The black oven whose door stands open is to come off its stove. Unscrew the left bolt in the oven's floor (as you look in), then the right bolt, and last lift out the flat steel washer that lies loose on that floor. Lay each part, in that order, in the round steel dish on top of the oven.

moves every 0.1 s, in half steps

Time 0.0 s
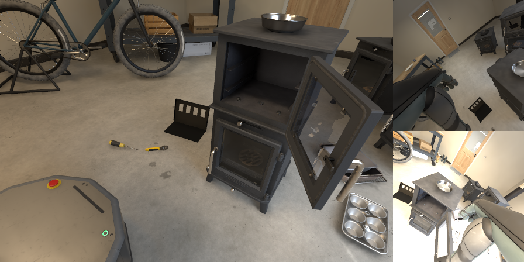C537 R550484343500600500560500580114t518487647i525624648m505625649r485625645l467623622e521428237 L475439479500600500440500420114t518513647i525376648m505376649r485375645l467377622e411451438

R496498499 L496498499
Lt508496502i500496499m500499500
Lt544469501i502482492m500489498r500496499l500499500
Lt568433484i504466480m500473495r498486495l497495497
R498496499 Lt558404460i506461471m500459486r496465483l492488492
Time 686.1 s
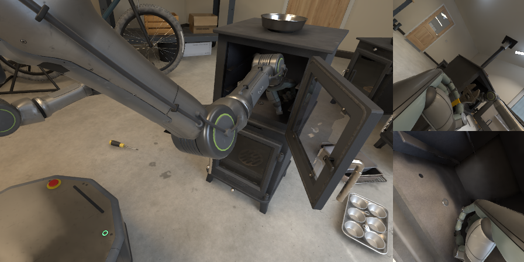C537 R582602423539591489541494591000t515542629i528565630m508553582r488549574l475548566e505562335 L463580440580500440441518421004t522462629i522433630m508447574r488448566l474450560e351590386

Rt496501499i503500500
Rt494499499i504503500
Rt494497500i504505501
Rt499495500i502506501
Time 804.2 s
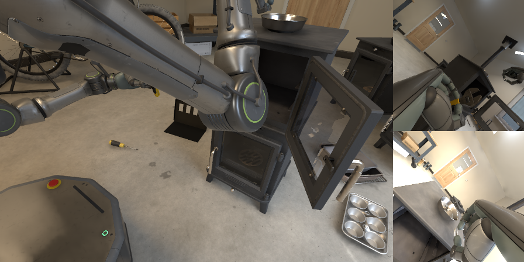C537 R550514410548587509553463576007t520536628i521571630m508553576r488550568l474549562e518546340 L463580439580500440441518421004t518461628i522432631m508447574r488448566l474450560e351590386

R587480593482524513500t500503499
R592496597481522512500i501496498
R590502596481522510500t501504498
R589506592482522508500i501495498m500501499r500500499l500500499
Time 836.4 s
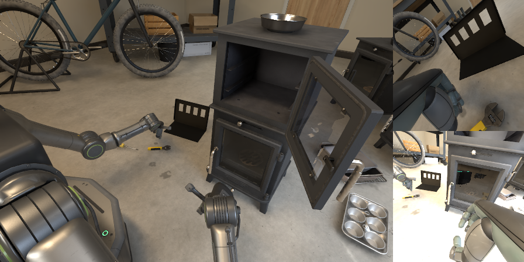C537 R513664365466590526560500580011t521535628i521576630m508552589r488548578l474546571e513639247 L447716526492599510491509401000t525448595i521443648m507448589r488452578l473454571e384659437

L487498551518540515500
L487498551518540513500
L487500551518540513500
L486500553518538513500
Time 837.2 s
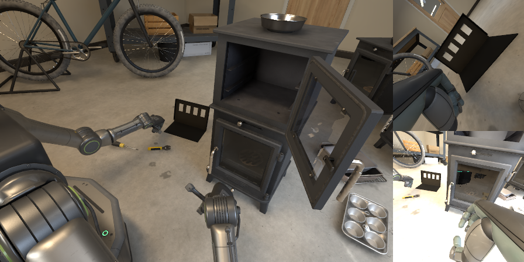C537 R513664365466591526560500580011t521535628i521576630m508552589r488548578l474546571e513639247 L442715543485593534449521417000t525448595i521443648m507448589r488452578l473454571e377659444

L493500525508518507500
L494498515506510502500
hold
hold
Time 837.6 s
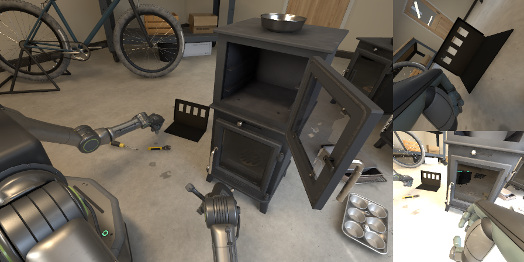C537 R513664365466591526560500580011t521535628i521576630m508552589r488548578l474546571e513639247 L442715547485591538441523422000t525448595i521443648m507448589r488452578l473454571e376658445

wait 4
L501500498
hold
hold
hold
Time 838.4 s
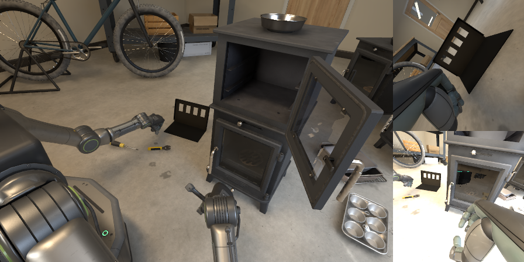C537 R513664365466590526560500580011t521535628i521576630m508552589r488548578l474546571e513639247 L442716546485591539441523422000t525448595i521443648m507448589r488452578l473454571e376658445

L507500477496508494500
L516504453494516487500
L526508426491524477500
L533510412491528473500
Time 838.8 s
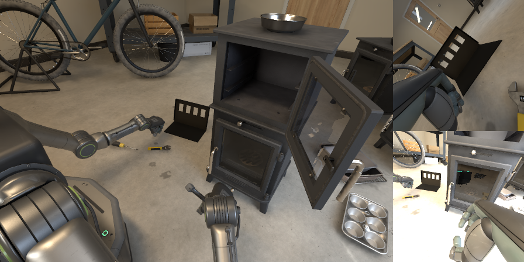C537 R513664365466590526560500580011t521535628i521576630m508552589r488548578l474546571e513639247 L445717539495593537437525427000t525448595i521443648m507448589r488452578l473454571e372663442

L536510405488530470500
L537510403488530470500
L537510403489530468500
L535510407488530470500
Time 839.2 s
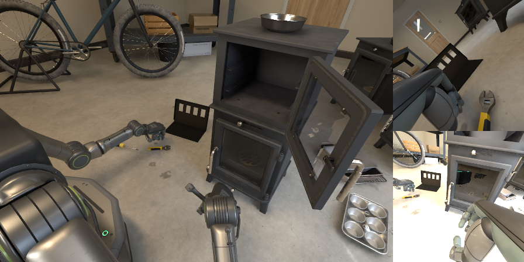C537 R513664365466590526560500580011t521535628i521576630m508552589r488548578l474546571e513639247 L452719523515594530430532436000t525448595i521443648m507448589r488452578l473454571e366672432

L531510420489526472500
L524506436491522477500
L515504461
hold
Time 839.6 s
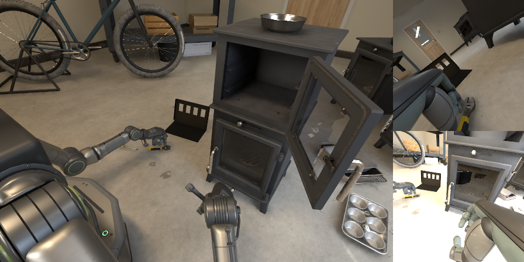C537 R513664365466590526560500580011t521535628i521576630m508552589r488548578l474546571e513639247 L456720513528593524427537442000t525448595i521443648m507448589r488452578l473454571e362676427

hold
hold
hold
L506508500498500499500
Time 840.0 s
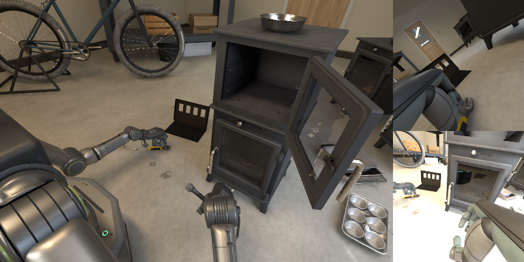C537 R513664365466590526560500580011t521535628i521576630m508552589r488548578l474546571e513639247 L456720513529593524427537443000t525448595i521443648m507448589r488452578l473454571e362676427

L511518500
L511520500
L506518500
L502512501
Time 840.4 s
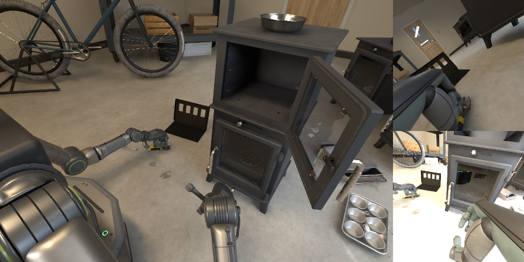C537 R513664365466590526560500580011t521535628i521576630m508552589r488548578l474546571e513639247 L458723513529593523427537442000t525448595i521443648m507448589r488452578l473454571e363675427

L500508500
L500504500
hold
L496502499i500501500
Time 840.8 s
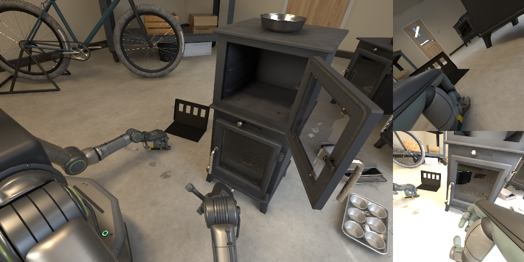C537 R513664365466591526560500580011t521535628i521576630m508552589r488548578l474546571e513639247 L458724513529593523427537442000t525448595i521443648m507448589r488452578l473454571e364675427

L492500499
L488500498
L485500499
Li499500500
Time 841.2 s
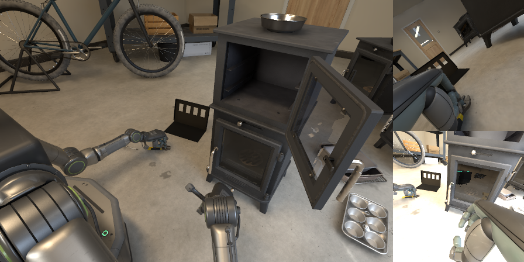C537 R513664365466590526560500580011t521535628i521576630m508552589r488548578l474546571e513639247 L456724513529593523427537442000t525448595i521444648m507448589r488452578l473454571e362676427

L492498499i499499500
L496492500
L500484500
L504476501
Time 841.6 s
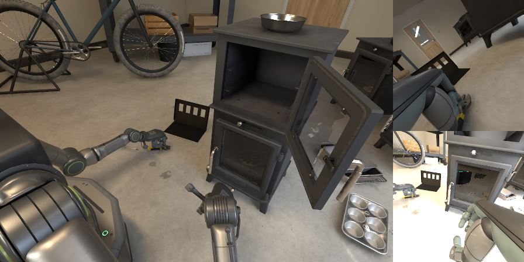C537 R513664365466590526560500580011t521535628i521576630m508552589r488548578l474546571e513639247 L456723512529593523427537442000t525448596i521445647m507448589r488452578l473454571e362676426

L506474500
L506478500i500498501
hold
hold
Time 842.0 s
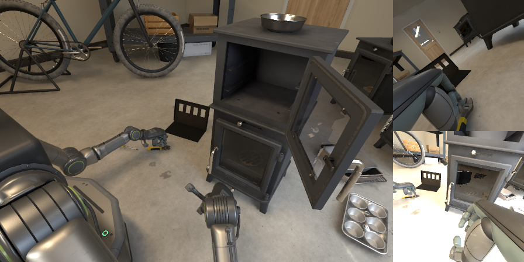C537 R513664365466590526560500580011t521535628i521576630m508552589r488548578l474546571e513639247 L456720513529593523427537442000t525448596i521444648m507448589r488452578l473454571e362676427

hold
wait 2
L504508501501500498500
L505516504
L505520504
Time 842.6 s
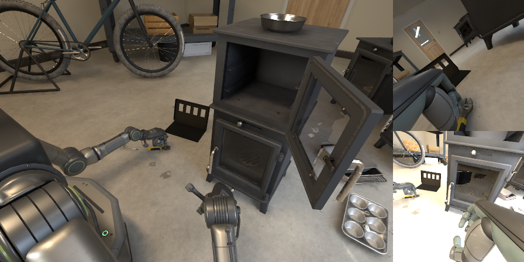C537 R513664365466591526560500580011t521535628i521576630m508552589r488548578l474546571e513639247 L457721513529593523427537442000t525448595i521443648m507448589r488452578l473454571e362676427

L504516501
L502512501
L500508500
L500504500
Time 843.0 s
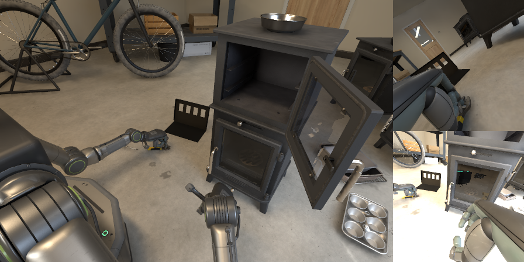C537 R513664365466591526560500580011t521535628i521576630m508552589r488548578l474546571e513639247 L457724513530593523427538442000t525448595i521443648m507448589r488452578l473454571e363675427

hold
L496502499
L492500499i499500500
L487500499
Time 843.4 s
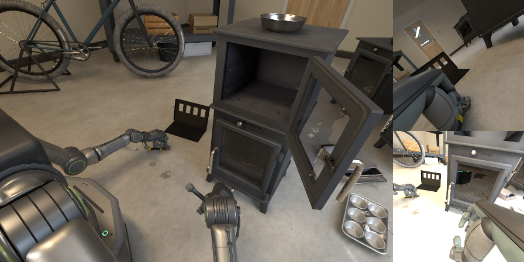C537 R513664365466591526560500580011t521535628i521576630m508552589r488548578l474546571e513639247 L457724513530593523427538442000t525448595i521443648m507448589r488452578l473454571e363676427

L485500499
L487498499
L492496499
L496490500
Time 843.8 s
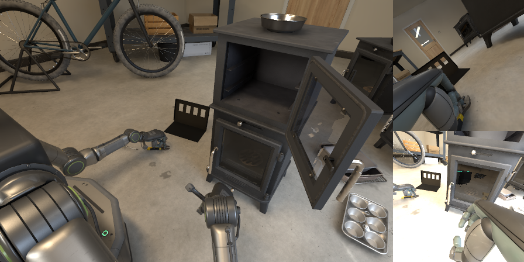C537 R513664365466590526560500580011t521535628i521576630m508552589r488548578l474546571e513639247 L455724513530593523427538442000t525448595i520442649m507448589r488452578l473454571e361676427

L500482500
L504476501i500502499
L508474501
L506480500i500499500
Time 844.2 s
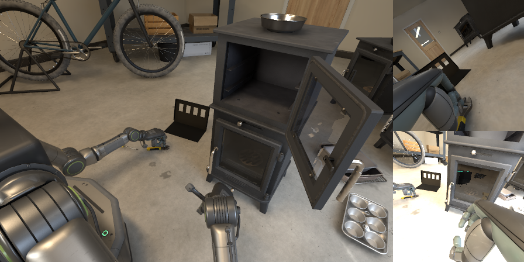C537 R513664365466590526560500580011t521535628i521576630m508552589r488548578l474546571e513639247 L455721513530593523427538442000t525448595i521444648m507448589r488452578l473454571e361676427

Li500499500
Li500501500
Li500502500
Li500501500
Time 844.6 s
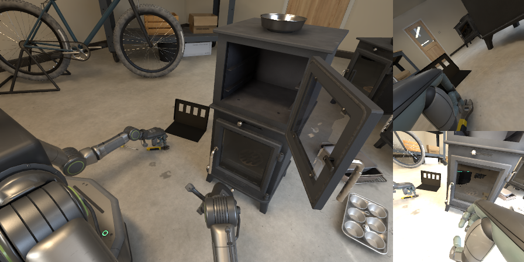C537 R513664365466590526560500580011t521535628i521576630m508552589r488548578l474546571e513639247 L456720513530593523427538442000t525448595i521444648m507448589r488452578l473454571e361676427

Li500499500
L500502500
L499512502
L497518501
